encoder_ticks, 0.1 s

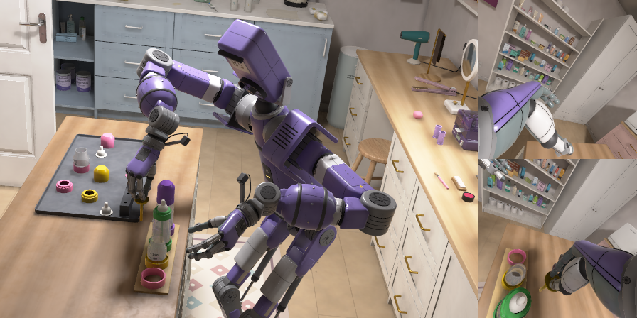R joints 139 21 -108 105 76 -56 64, 509 53 204, 0 0 -100, 88 48 -1, 4, tips 16 36 124, 24 55 125, 6 57 125, -10 43 56. L joints -27 80 53 132 24 -52 143, 512 380 258, 81 -40 -42, -44 -90 0, 80, tips 15 1 124, 24 -94 125, 6 -94 125, -10 -41 66. Torso joints 438. Base. Camera 1128 1507 1155, -48 -75 -46, -86 49 10
3635,2289,820,3247,2918,1414,2776,4,16,36,124,24,55,125,6,57,125,-10,43,56,1736,2953,2650,3553,2323,1456,3670,80,15,1,124,24,-94,125,6,-94,125,-10,-41,66,438,0,0,2048

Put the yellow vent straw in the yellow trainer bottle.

3622,2217,839,3206,2922,1426,2763,0,17,51,119,23,48,122,6,48,121,-10,43,56,1737,2953,2651,3553,2325,1456,3669,80,15,1,124,24,-95,126,6,-94,125,-10,-40,66,438,0,0,2048
